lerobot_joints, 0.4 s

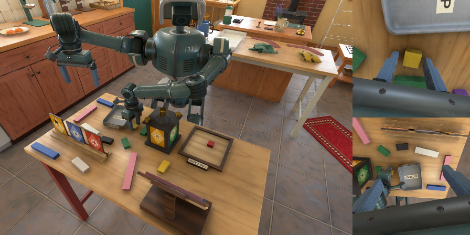R joints 123 57 -97 92 -70 110 -142, 440 -320 1121, 0 0 -100, 0 -100 0, 110. L joints 86 -17 -103 77 -92 78 -17, 337 -175 824, 0 0 -100, -93 37 0, 46. Torso joints 344. Base. Camera 1040 135 1510, -76 -10 -64, -16 99 3
{"right_j1.pos": 123.2, "right_j2.pos": 56.7, "right_j3.pos": -96.9, "right_j4.pos": 92.2, "right_j5.pos": -70.5, "right_j6.pos": 110.1, "right_j7.pos": -142.1, "right_grip.pos": 100, "left_j1.pos": 85.8, "left_j2.pos": -17.0, "left_j3.pos": -102.5, "left_j4.pos": 76.9, "left_j5.pos": -91.6, "left_j6.pos": 78.0, "left_j7.pos": -16.9, "left_grip.pos": 42, "t1.pos": 344.3, "forward.pos": 0.0, "left.pos": 0.0, "turn_left.pos": 0.0}

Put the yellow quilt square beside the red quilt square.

{"right_j1.pos": 123.2, "right_j2.pos": 56.7, "right_j3.pos": -96.9, "right_j4.pos": 92.2, "right_j5.pos": -70.5, "right_j6.pos": 110.1, "right_j7.pos": -142.1, "right_grip.pos": 100, "left_j1.pos": 85.9, "left_j2.pos": -17.0, "left_j3.pos": -102.5, "left_j4.pos": 77.0, "left_j5.pos": -91.6, "left_j6.pos": 78.1, "left_j7.pos": -16.9, "left_grip.pos": 0, "t1.pos": 344.3, "forward.pos": 0.0, "left.pos": 0.0, "turn_left.pos": 0.0}
